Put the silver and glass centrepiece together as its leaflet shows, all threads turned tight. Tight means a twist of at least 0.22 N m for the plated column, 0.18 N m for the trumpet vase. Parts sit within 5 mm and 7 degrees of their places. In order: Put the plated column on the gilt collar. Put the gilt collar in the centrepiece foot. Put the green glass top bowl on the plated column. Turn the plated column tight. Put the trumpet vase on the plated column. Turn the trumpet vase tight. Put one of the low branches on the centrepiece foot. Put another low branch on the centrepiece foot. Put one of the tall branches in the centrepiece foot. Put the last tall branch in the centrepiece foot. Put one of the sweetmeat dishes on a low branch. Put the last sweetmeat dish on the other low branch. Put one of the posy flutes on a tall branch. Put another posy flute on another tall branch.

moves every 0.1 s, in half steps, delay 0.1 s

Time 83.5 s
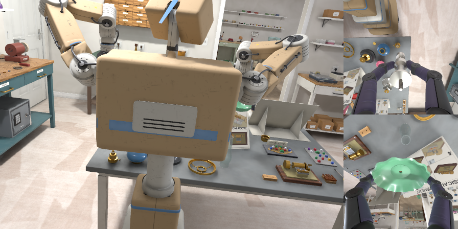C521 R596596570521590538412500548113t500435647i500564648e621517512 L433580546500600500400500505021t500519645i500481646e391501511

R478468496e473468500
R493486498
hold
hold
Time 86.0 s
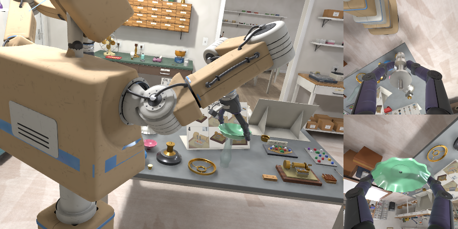C521 R562591468537591521450501587113t500435647i500564648e556509410 L415580530500600500417500556021t500519645i500481646e361501522

B455546438
B456545439
B457544441
B460541445
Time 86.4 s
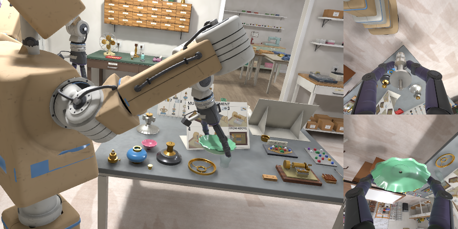C521 R541591439540590514467500594113t500435647i500564648e523509383 L407580528500600500429500570021t500519645i500481646e353501529

B462538449
B465535453
B469531458
B473527463
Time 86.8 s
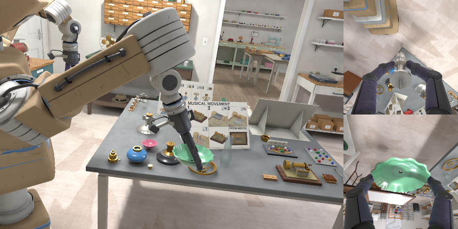C521 R519591420542590508481501598113t500435647i500564648e493509366 L399580527500600500440500580021t500519645i500481646e347501536

B477523468
B481518475
B486513481
B491509487
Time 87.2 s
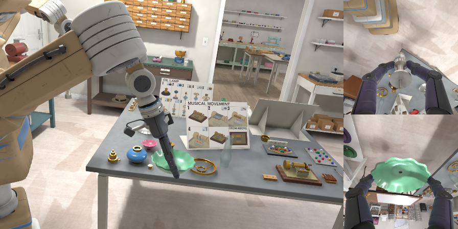C521 R506591410543590504489501599113t500435647i500564648e473509358 L395580527500600500447500585021t500519645i500481646e343501541

B495505494
B495506497
B491514494
Rt500512502i500485502 B484525489
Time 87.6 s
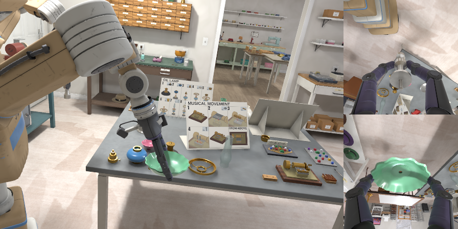C521 R502591408542591503491501600113t500435647i500564648e467509357 L395580527500600500448500586021t500519645i500481646e342501542

B479533486
B477536485
B477534486
B482526489
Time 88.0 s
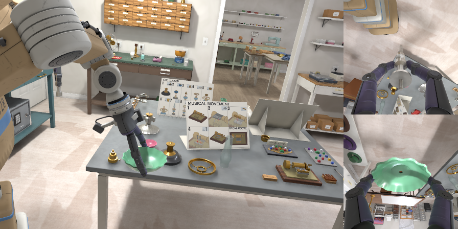C521 R485590410543590501495501600113t500435647i500565647e451509359 L382580533500600500452500588021t500519645i500481646e332501550

B490516494
B496508497
B496511495
B493520490
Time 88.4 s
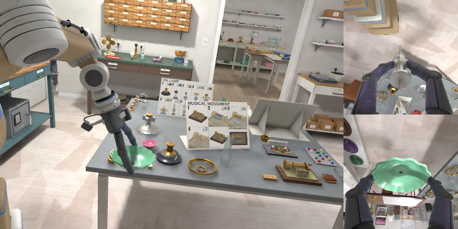C521 R480591411542591501497501600113t500435647i500565647e441509361 L379580536500600500454500589021t500519645i500481646e328500554

B490531486
B488539482
B485546478
B484551475
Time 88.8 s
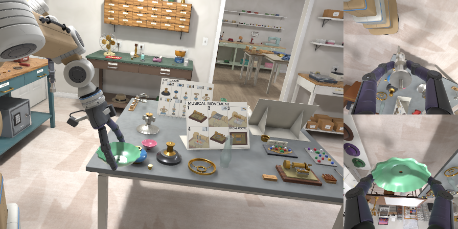C521 R467590415543590499501501600113t500435647i500565647e429509367 L372580545500600500458500591021t500519645i500481646e322501564

B483556474
B483555474
B482555474
B484550476
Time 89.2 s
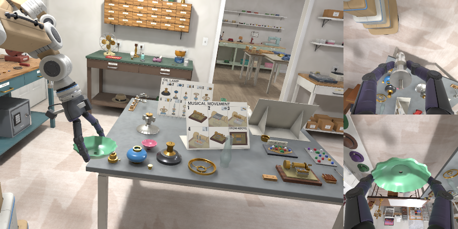C521 R449591423542590496509501600113t500435647i500565647e407509377 L364580559500600500465500594021t500519645i500481646e316500582

B486544479
B488536483
B491527488
B494517492
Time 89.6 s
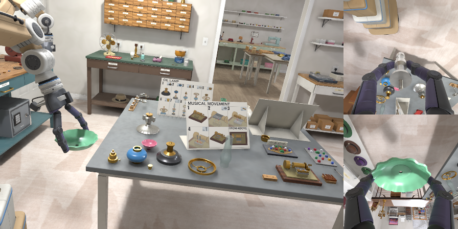C521 R435590430542590493515501599113t500435647i500565647e390509387 L358580571500600500470500595021t500519645i500481646e311501597

hold
hold
hold
hold
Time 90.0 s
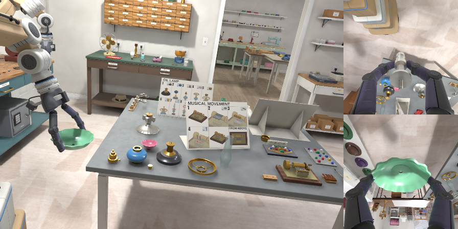C521 R433591431542590493516501599113t500435647i500565647e385509389 L357580572500600500471500596021t500519645i500481646e310500600

hold
hold
hold
hold
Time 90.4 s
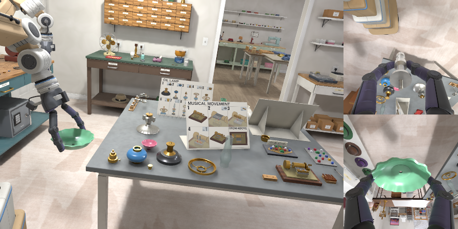C521 R432591431542590493516501599113t500435647i500565647e385509389 L357580572500600500471500596021t500519645i500481646e310501600

hold
B499506498
B498518493
Lt500474487i500538479 B497532486
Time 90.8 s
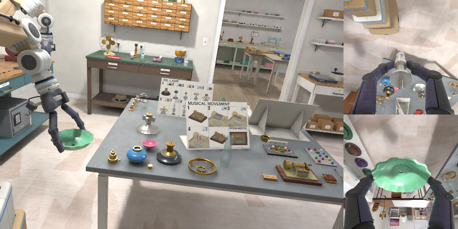C521 R432591431542591493516500599113t500435647i500565647e385509390 L357580573500600500471500596021t500519645i500481646e309501601

B496543482
B495550480
B495549480
B496543482
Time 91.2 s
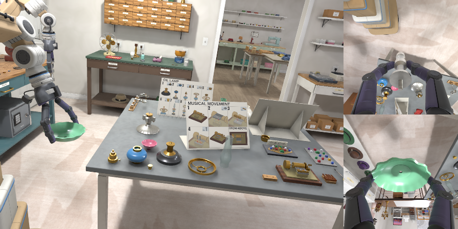C521 R421590443542590490521501598113t500435647i500565647e374509402 L354580588500600500476500597021t500519645i500481646e308501616

B497530487
B498516493
B500509494
B501513488
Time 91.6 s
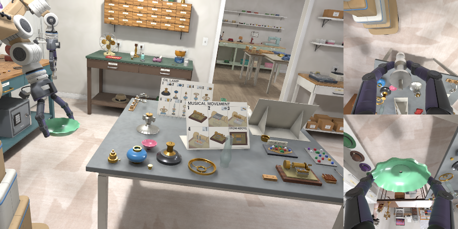C521 R416591449541590489525501597113t500435647i500565647e366509411 L353580596500600500479500598021t500519645i500481646e309500627

B502523478
B503534468
B504543458
B504551450
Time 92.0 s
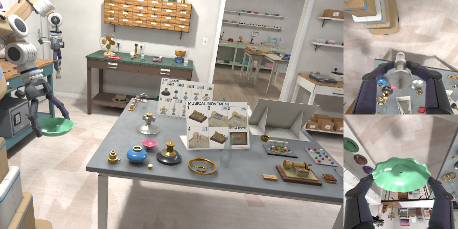C521 R410591450540590486531500595113t500435647i500565647e359509416 L358580602500600500487500599021t500519645i500481646e314501636

B505557444
B507563439
B508568435
B507570432
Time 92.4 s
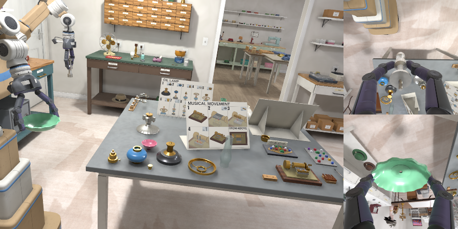C521 R396591456537590480547500588113t500435647i500565647e341509430 L371580614500600500504500600021t500518645i500481646e332501654

B507569433
B507569433
B507566436
B507562440
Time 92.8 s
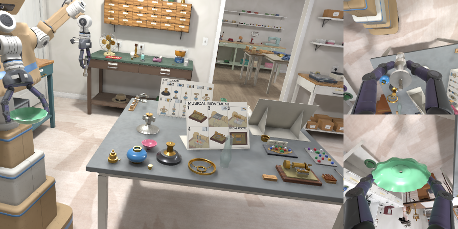C521 R382590467533590472563501577113t500435647i500565647e322509452 L388580628500600500523500597021t500519645i500481646e358501673

B506556446
B504550452
B503540461
B503532469
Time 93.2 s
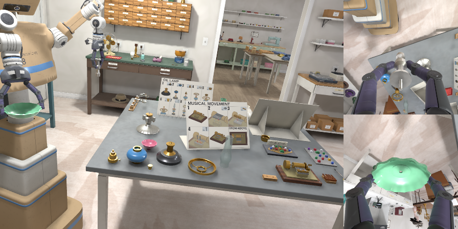C521 R372591477528590468574501567113t500435647i500565647e310509472 L403580635499600500537500593021t500519645i500481646e381501685

B502522479
B500511489
B500507497
B501512499
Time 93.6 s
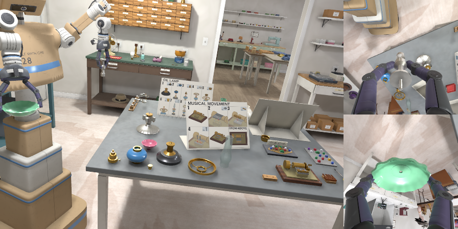C521 R369591481526590466578501563113t500435647i500565647e306509481 L408580637499600500542500591021t500519645i500481646e391500688

B501523498
B501534496
B502545495
B503553494
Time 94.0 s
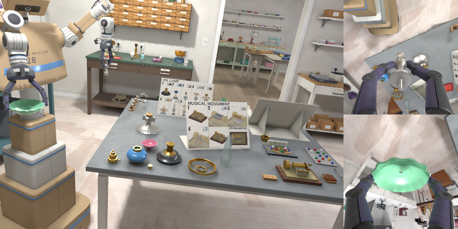C521 R373591489526590466578500562113t500435647i500565647e310509489 L413580645500600500543500590021t500518645i500481646e396501696

B503559493
B503565492
B503568491
B503570491
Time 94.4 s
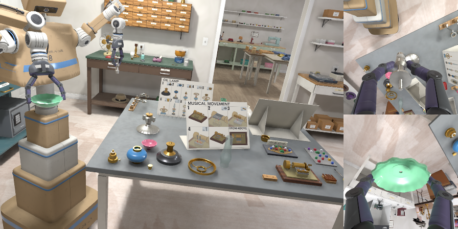C521 R382591511525591466580500560113t500435647i500565647e319509510 L425580665500600500545500589021t500518645i500481646e409501716

B503568492
B503564493
B503557493
B502549494
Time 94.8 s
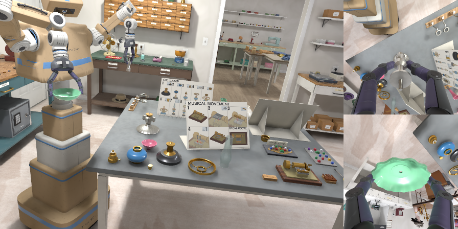C521 R393590535524590465581501559113t500435647i500565647e329509535 L440580688500600500547500588021t500519645i500481646e424501738

B502540495
B501530496
B501519498
hold
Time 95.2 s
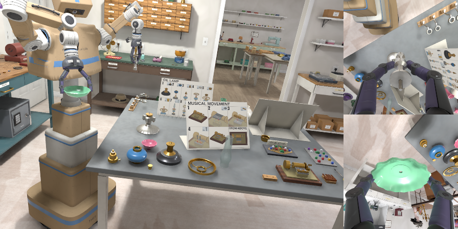C521 R399591547524590465582501557113t500435647i500565647e336509550 L448580700500600500548500588021t500519645i500481646e435500752

hold
hold
hold
hold
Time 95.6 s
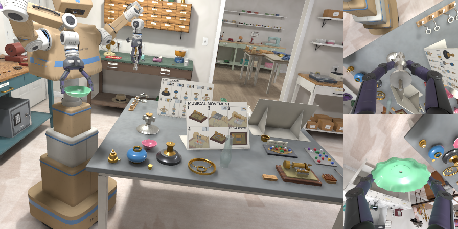C521 R400591547524590465582500557113t500435647i500565647e337509552 L448580700500600500548500587021t500519645i500481646e436500753

hold
hold
hold
L498500499500498500500
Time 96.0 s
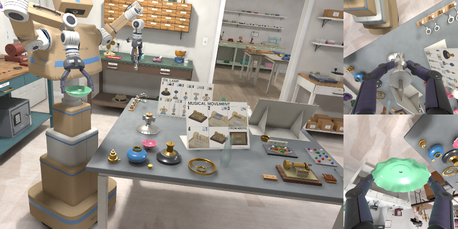C521 R400591548524590465582501557113t500435647i500565647e337509552 L449580700500600500548500588021t500519645i500481646e436501754

L507514490500484500500
L519530478500466500500
L527546465500448500500
L533558455500438500500
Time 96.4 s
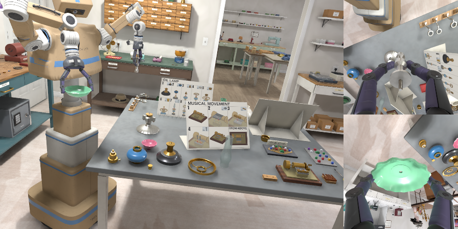C521 R400591547524590465582501557113t500435647i500565647e337509552 L451585697499600500533500594021t500519645i500481646e438502751

L536564452499432498500
L536566452499430498500
L536564452499430498500e531540435
L536564452499430498500e527542434
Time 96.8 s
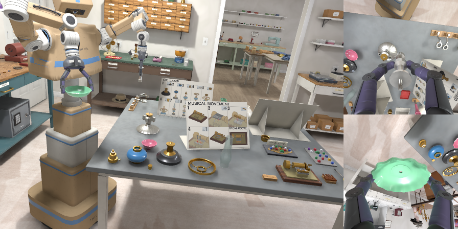C521 R400591547524590465582501557113t500435647i500565647e337509552 L459599687499600501486499599021t500519645i500481646e446510739

L538566451499430498500e525550434
L538566451499432498500e521556438
L538564451499430496500e517558437
L537562454499430496500e513562438
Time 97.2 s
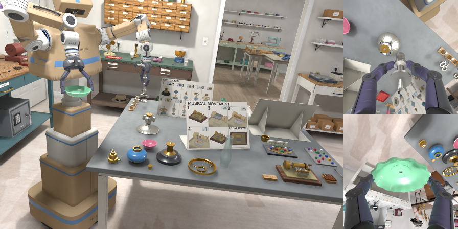C521 R400591547524590465582501557113t500435647i500565647e337509552 L468613677498600501440498580021t500519645i500481646e452519725

L538564453499430496500e511576436
L537564454499432498500e504580434
L531562458499438498500
L525554466499450496500
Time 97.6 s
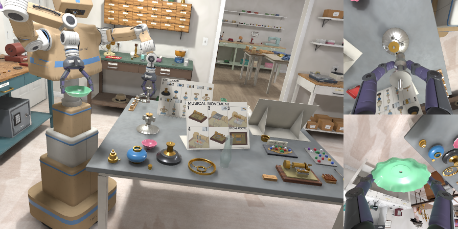C521 R400591547524590465582501557113t500435647i500565647e337509552 L476627667498600502409498542021t500518645i500481646e454534712

L515542479499470496500
L507530494499488498500
L501520502
L499514504
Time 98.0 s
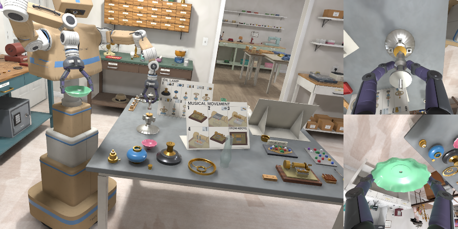C521 R400591547524590465582501557113t500435647i500565647e337509552 L479636663499600502403498524021t500518645i500481646e453543704

Le499518496
hold
hold
hold
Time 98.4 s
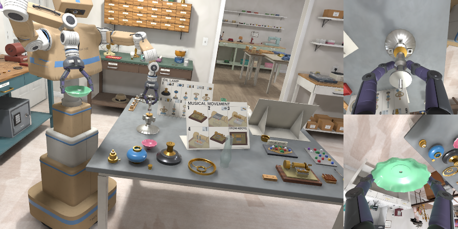C521 R400591547524590465582501557113t500435647i500565647e337509552 L479638663499600501403499524021t500519645i500481646e453546704

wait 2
L497498505
L498498507
hold
L497496505
hold
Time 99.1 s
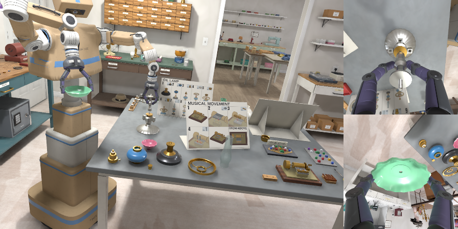C521 R400591547524590465582501557113t500435647i500565647e337509552 L479638663499600501403499524021t500519645i500481646e453546705

hold
L496502501
L496508499499500498500
L496510501
L496508501
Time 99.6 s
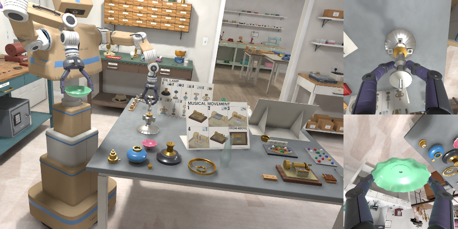C521 R400591547524590465582501557113t500435647i500565647e337509552 L479639663500600501403499524021t500518645i500481646e453547705

L499504502
L499504502
L497508503
L497510503
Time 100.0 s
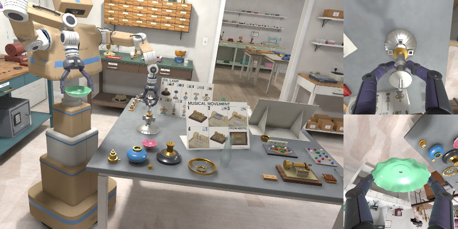C521 R400591547524590465582501557113t500435647i500565647e337509552 L479641662500600501403500524021t500519645i500481646e453548704

hold
hold
L497496503
hold
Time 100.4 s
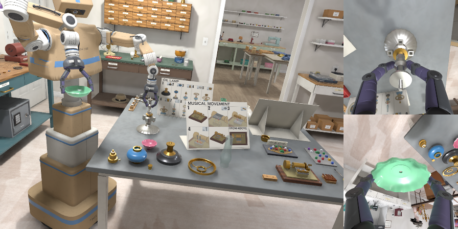C521 R400591547524590465582501557113t500435647i500565647e337509552 L479643663500600501403500524021t500518645i500481646e453550704

L497496503498508501500
L497496503498548501500
L497496503500592500500
L497496503500614500500
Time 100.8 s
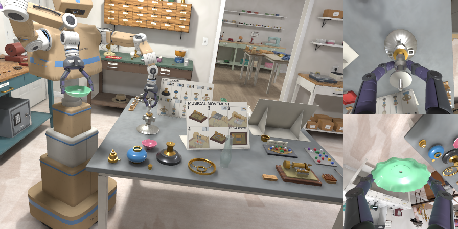C521 R400591547524590465582501557113t500435647i500565647e337509552 L479643663500600501411500546021t500519645i500481646e453549705

L499496504501618502500
L499496504501618502500e498504492
L499496502500618500500
L499496502498618501500e499502498
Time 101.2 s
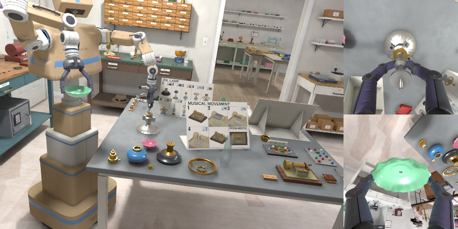C521 R400591547524590465582501557113t500435647i500565647e337509552 L479643663500600501477499597021t500519645i500481646e453547704

L499496502498618501500e499504498
L499496502500618500500e499508496
L499496502500618500500
L498496501500622500500e498502492
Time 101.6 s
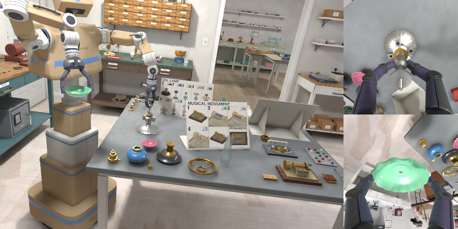C521 R400591547524590465582501557113t500435647i500565647e337509552 L479643663500600500559500581021t500519645i500481646e453547705

L498496501500620500500
L498496501500620500500e498504492
L498496501500620500500e498510494
L496496501500618500500
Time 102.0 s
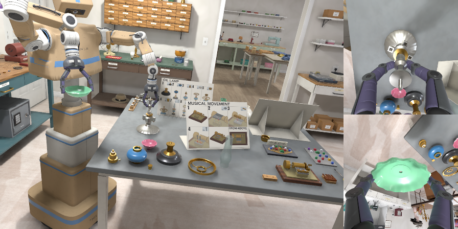C521 R400591547524590465582501557113t500435647i500565647e337509552 L479643663500600500600500508021t500519645i500481646e453546704

L496496501500620500500e498504494
L496496501500620500500
L496496501500620500500e498504494
L494496502500620500500e499508496
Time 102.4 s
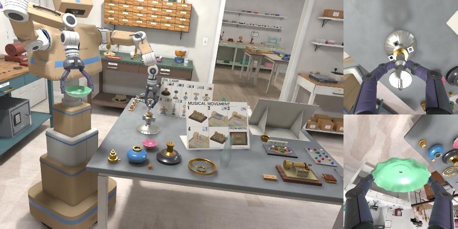C521 R400591547524590465582501557113t500435647i500565647e337509552 L480643663500600500571500429021t500519645i500481646e453546704

L494496502501622502500
L495496504501620502500e498502492
L495496504500620500500e501508498
L495496504500620500500e499512498
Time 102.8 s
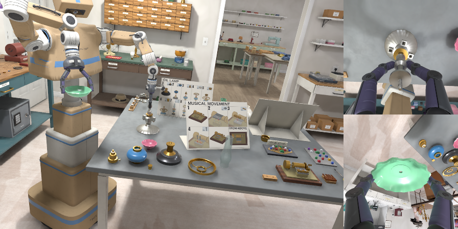C521 R400591547524590465582501557113t500435647i500565647e337509552 L480643663500600500491500400021t500519645i500481646e453546704

L495496504500620500500
L495498506501620502500
L495496506501614502500
L497496505500572500500
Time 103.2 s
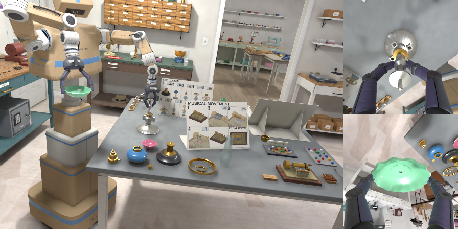C521 R400591547524590465582501557113t500435647i500565647e337509552 L479643663500600500418500442021t500518645i500481646e452545704

L497496505500526500500
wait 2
L497498505t500480491i500530486
Lt500493498i500511497
Lt500501500i500499500
